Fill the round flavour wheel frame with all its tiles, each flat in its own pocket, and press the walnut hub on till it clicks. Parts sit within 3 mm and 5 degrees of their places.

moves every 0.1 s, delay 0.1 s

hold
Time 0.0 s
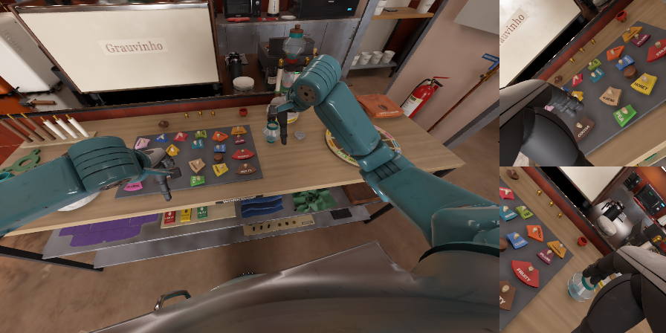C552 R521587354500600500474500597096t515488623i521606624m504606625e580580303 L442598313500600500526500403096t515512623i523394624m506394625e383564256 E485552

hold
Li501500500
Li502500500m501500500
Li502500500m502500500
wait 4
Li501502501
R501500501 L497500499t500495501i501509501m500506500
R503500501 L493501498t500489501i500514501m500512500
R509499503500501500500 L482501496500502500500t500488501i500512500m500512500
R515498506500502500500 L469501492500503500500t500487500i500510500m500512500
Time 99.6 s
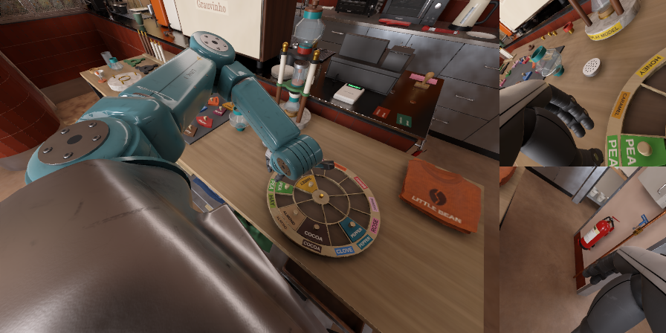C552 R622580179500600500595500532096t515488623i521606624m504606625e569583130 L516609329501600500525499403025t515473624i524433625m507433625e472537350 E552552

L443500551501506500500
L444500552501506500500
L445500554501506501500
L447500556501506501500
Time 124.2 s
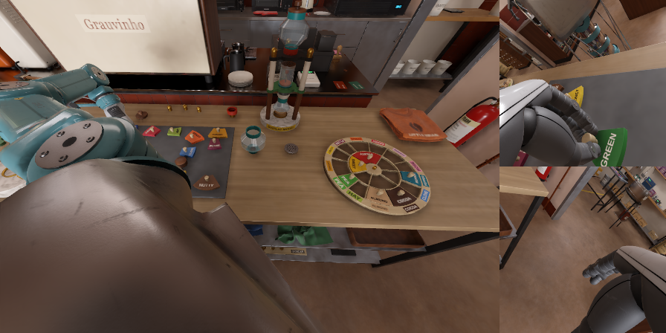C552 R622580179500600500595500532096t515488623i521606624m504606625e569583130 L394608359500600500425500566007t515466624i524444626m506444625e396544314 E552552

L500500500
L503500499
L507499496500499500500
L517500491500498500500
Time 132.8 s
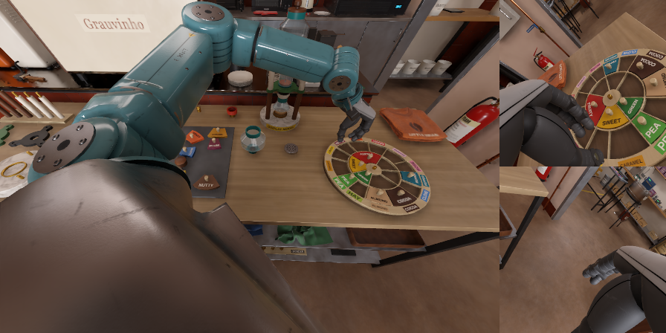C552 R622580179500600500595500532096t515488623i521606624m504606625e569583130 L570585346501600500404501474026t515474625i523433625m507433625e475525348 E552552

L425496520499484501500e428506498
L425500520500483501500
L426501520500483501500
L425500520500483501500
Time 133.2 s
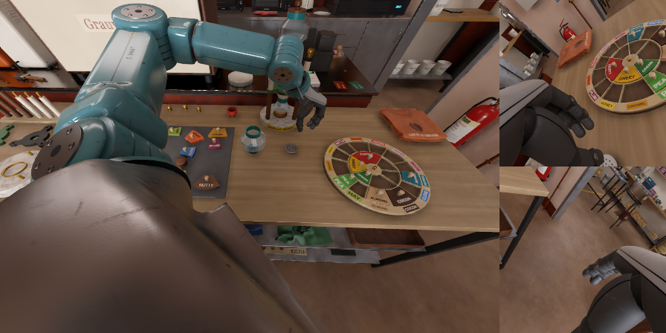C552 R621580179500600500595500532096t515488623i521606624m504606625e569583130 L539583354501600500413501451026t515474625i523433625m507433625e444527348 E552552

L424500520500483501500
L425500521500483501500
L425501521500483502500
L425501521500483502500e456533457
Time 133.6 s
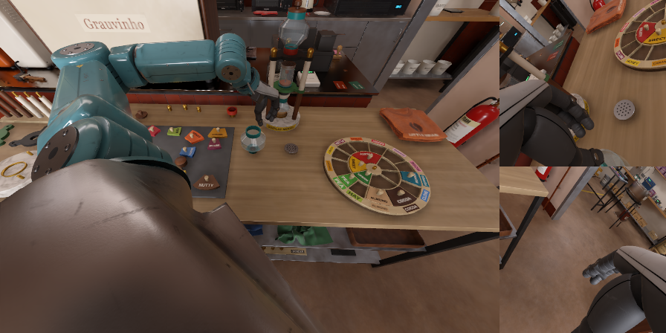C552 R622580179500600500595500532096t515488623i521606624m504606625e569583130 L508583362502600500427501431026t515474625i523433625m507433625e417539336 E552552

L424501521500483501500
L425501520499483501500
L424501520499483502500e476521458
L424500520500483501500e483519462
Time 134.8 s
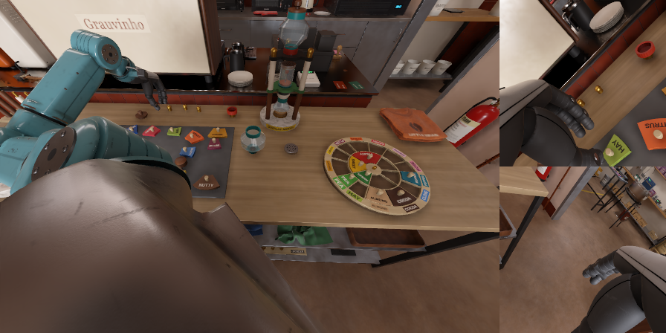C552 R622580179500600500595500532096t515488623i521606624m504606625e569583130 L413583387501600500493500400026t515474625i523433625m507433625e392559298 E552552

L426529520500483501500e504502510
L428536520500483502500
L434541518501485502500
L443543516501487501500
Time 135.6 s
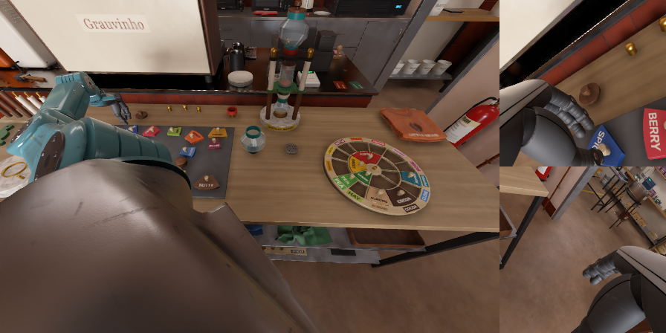C552 R622580179500600500595500532096t515488623i521606624m504606625e569583130 L364612400501600499531499405026t515474625i523433625m507433625e398560311 E552552

L499509501
hold
hold
hold
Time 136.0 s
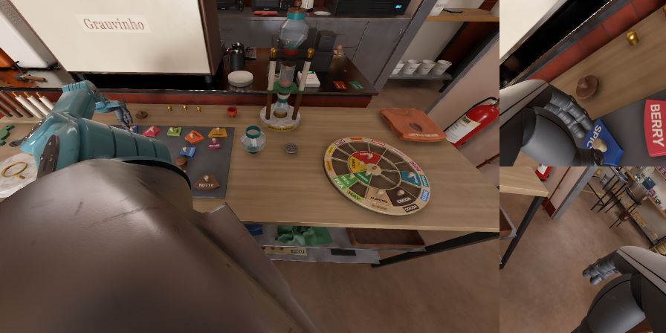C552 R622580179500600500595500532096t515488623i521606624m504606625e569583130 L363617401500600500532500405026t515474625i523433625m507433625e400562313 E552552

L500505500t500494500i500505500m500506500
L500511500i500510500m500510500
L501514500t500494500i500505500m500505500
L501513500t500494500i500506500m500505500
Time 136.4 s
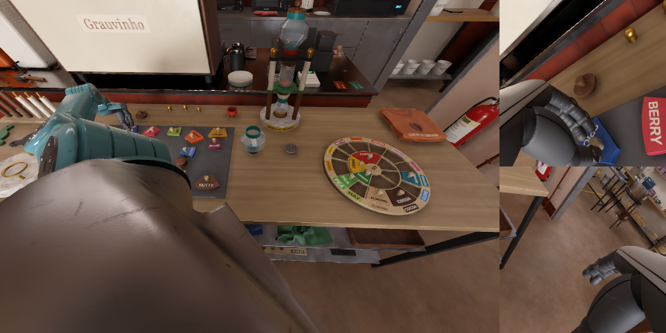C552 R622580179500600500595500532096t515488623i521606624m504606625e569583130 L363619401500600500532500405014t515469625i524440626m507440626e401563313 E552552

L500508500t500497499i500502499m500501499
Lt501494498i500504499m500504499
Lt501492497i499504498m499504498
hold
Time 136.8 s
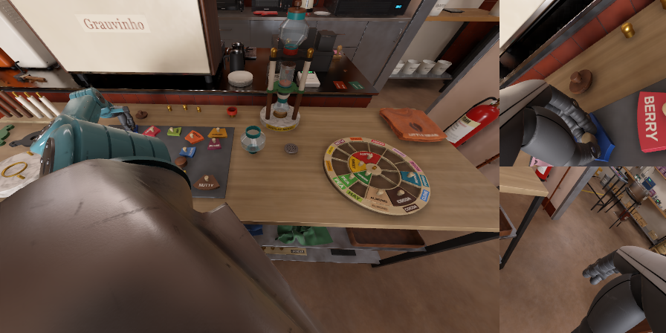C552 R622580179500600500595500532096t515488623i521606624m504606625e569583130 L363622401500600500532500405009t515466624i524442625m507442625e402564314 E552552

hold
L500495500
L500490500
L500483500
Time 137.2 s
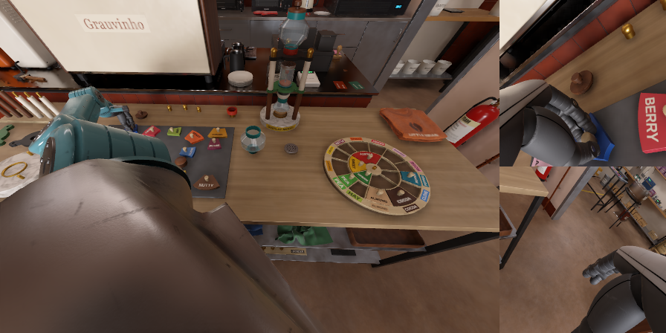C552 R622580179500600500595500532096t515488623i521606624m504606625e569583130 L363621401500600500532500405007t515465624i523442625m506443625e401564314 E552552

L500478500
L500476500
L500477500
L500481500
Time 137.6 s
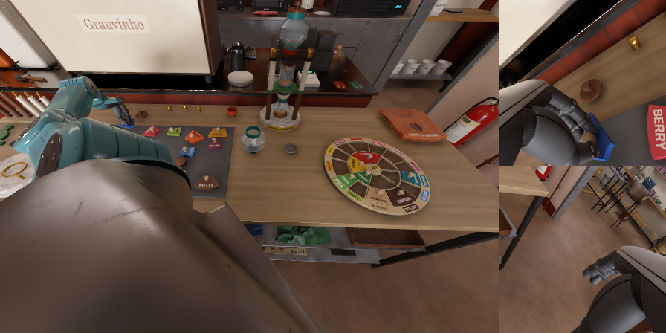C552 R622580179500600500595500532096t515488623i521606624m504606625e569583130 L363612401500600500532500405007t515465624i523442625m506443625e399560312 E552552

L500487500
L500494500
hold
Lt500494498
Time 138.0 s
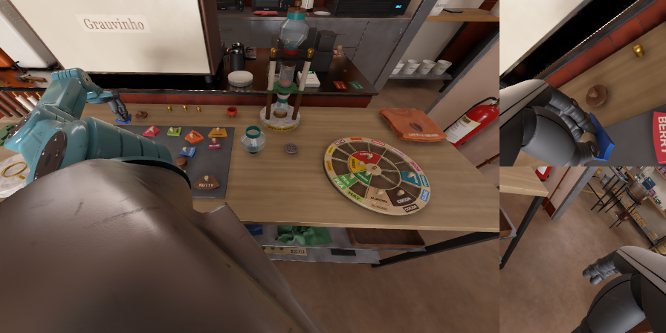C552 R622580179500600500595500532096t515488623i521606624m504606625e569583130 L363607401500600500532500405007t515465624i523442625m506443625e398558311 E552552

hold
L500500500
hold
B502498501
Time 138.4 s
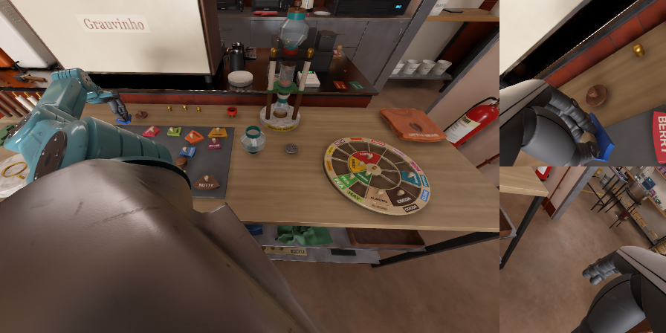C552 R622580179500600500595500532096t515488623i521606624m504606625e569583130 L363607401500600500532500405008t515465624i523442625m506443625e398558311 E552552

B510490505
B522480511
B532471516
B538465519
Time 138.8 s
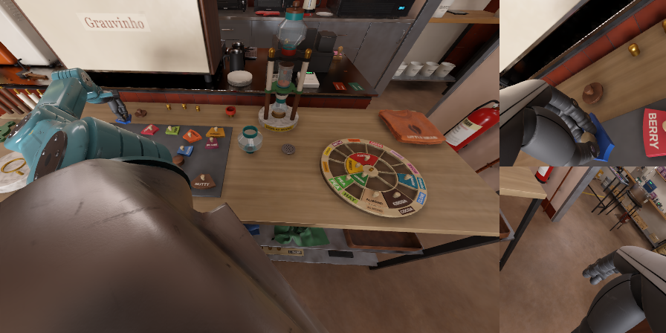C552 R622580179500600500595500531096t515488623i521606624m504606625e567583130 L363608401501600500532500405008t515465624i523442625m506443625e397558312 E552552

B541463521
B540464520
B535468517
B527475514
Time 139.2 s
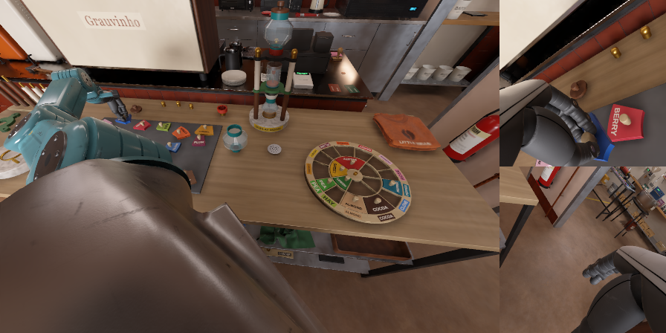C552 R621580179500600500595500532096t515488623i521606624m504606625e565583130 L363607400500600500532500405008t515465624i523442625m506443625e395558312 E552552

B517484509
B507493504
B505493504
B513484508
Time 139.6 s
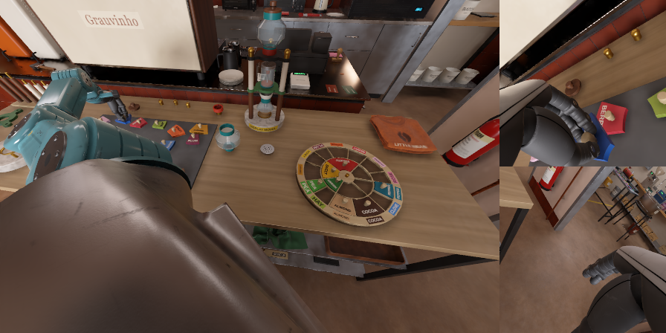C552 R622580179500600500595500532096t515488623i521606624m504606625e569583130 L363607401500600500532500405008t515465624i523442625m506443625e398558311 E552552

B524473514
L505496500500500501500 B533464519
L502498500t499494499i500505499 B537459521
B537458521
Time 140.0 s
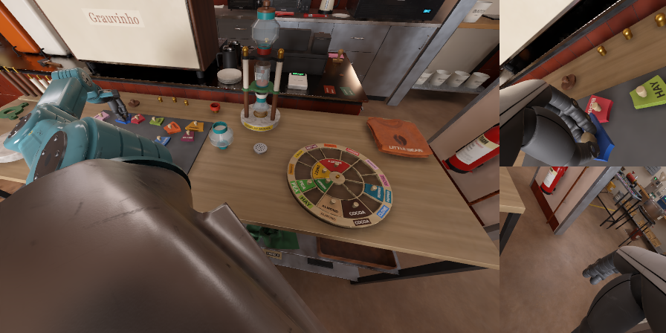C552 R622580179500600500595500531096t515488623i521606624m504606625e565583130 L363607401500600500532500405008t515465624i523442625m506443625e395558313 E552552

B533462520
B527469517
B519479512
Lt502496498i499502499m501502499 B509490505
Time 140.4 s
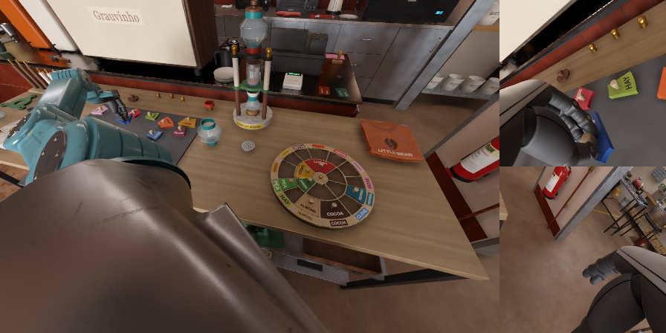C552 R621580179499600500595501532096t515488623i521606624m504606625e566583130 L362607401500600500532500405007t513465624i524443625m506443625e396558312 E552552

hold
Lt502496499
Lt501496499m500502500
hold
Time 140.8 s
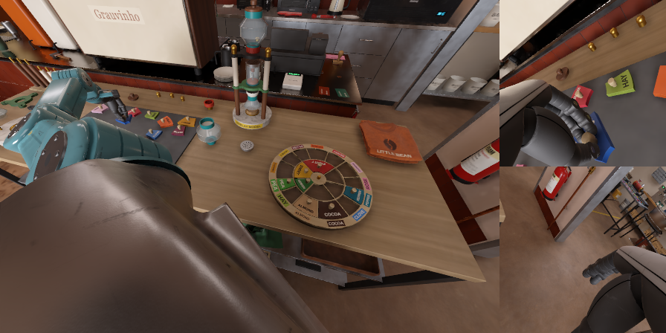C552 R622580179500600500595500532096t515488623i521606624m504606625e570583130 L363607400500600500532500405008t514466624i524443625m507443625e398558311 E552552

hold
hold
L501500499500501500500
L504500496500503499500
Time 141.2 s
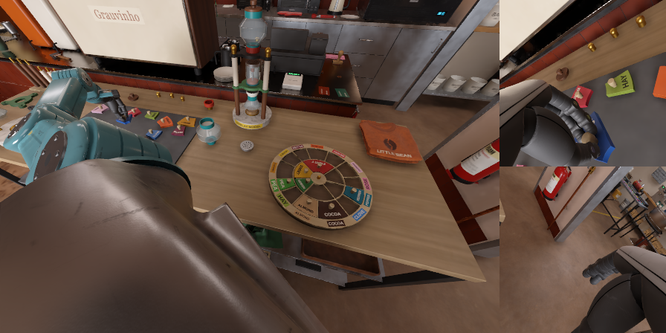C552 R622580179500600500595500532096t515488623i521606624m504606625e569583130 L363607400500600500532500405008t514466624i524443625m507443625e398558311 E552552

L510501490500509499500
L516501484500515500500
L524500477500523500500
L532499471500529500500t501495499i499503499
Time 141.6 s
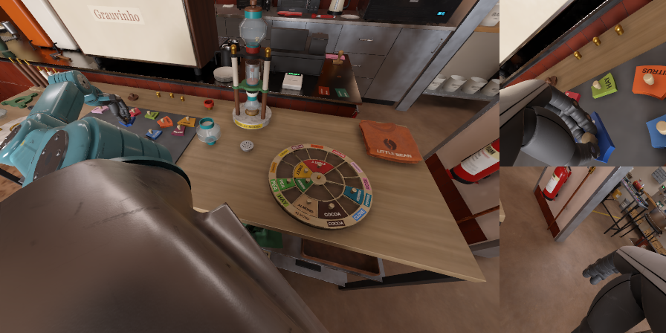C552 R622580179500600500595500531096t515488623i521606624m504606625e569583130 L368607395500600500516500401008t514466624i524443625m507443625e396560306 E552552

L538499466500532500500t501494499i499504499m500503499
L541500465500534499500
L542500465500535499500t502493498
L544500466500535499500
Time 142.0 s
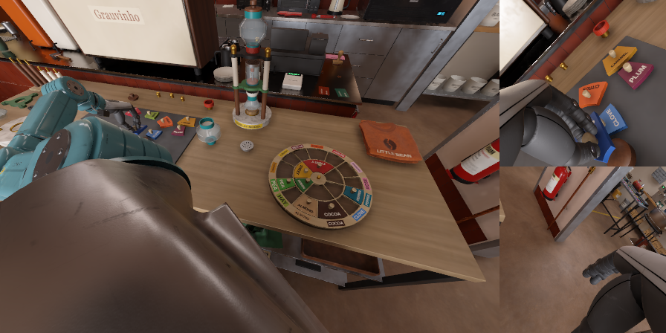C552 R622580179500600500595500531096t515488623i521606624m504606625e569583130 L384607382500600501469500405008t515465624i524443625m507443625e393565292 E552552

L545500466500534499500e501510484
L547500466499534499500
L549500467499534499500
L550500468499534499500
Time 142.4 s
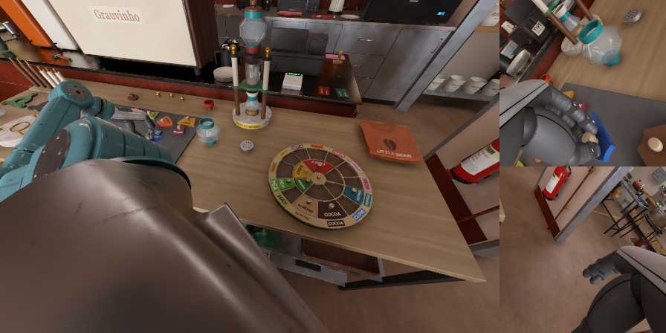C552 R622580179500600500595500531096t515488623i521606624m504606625e569583130 L403607367500600501427500431007t515465624i524443625m507443625e393569284 E552552

L552500468499533500500
L554500469500533500500
L555500470500533499500e497493503
L557500471499533499500e491476510
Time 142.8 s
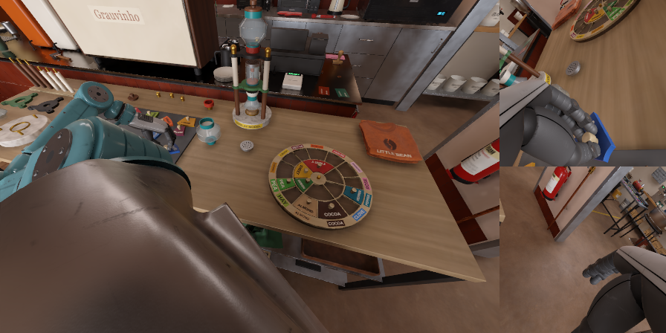C552 R622580179500600500595500531096t515488623i521606624m504606625e569583130 L425607354499600501404500473007t515465624i524443625m507443625e392569281 E552552

L559500472499532500500e490465521
L562500472499531499500
L564500473499529499500
L566500476499529499500
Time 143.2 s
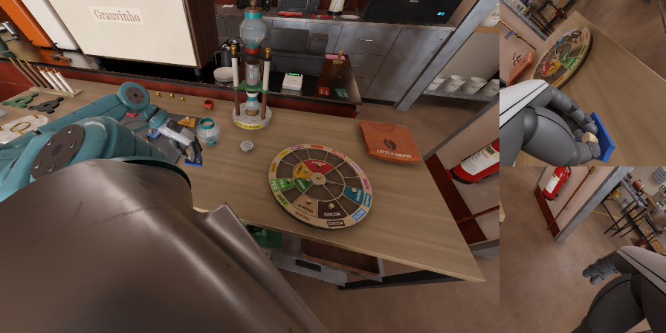C552 R622580179500600500595500532096t515488623i521606624m504606625e569583130 L451607342500600501402500519007t515465624i524443625m507443625e390559288 E552552

L567500478500528499500e518494556
L568499479500526499500e527489564
L569499482500525500500e538474574
L570499484500523500500e553457579
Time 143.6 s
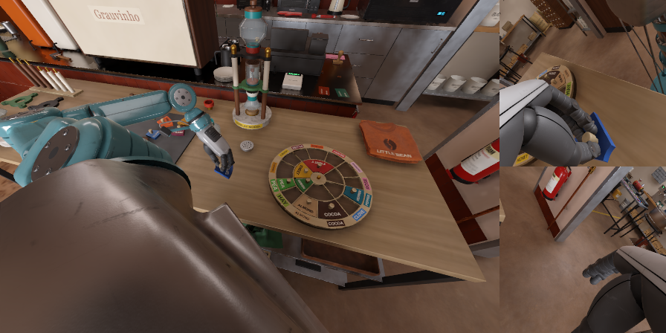C552 R622580179500600500595500531096t515488623i521606624m504606625e569583130 L479607332500600500417500555007t515465624i524443625m507443625e397556311 E552552

L571500485500522500500
L573500486500520499500
Re500500500 L574500489500518499500e589473547
L574500492500517499500e590484532
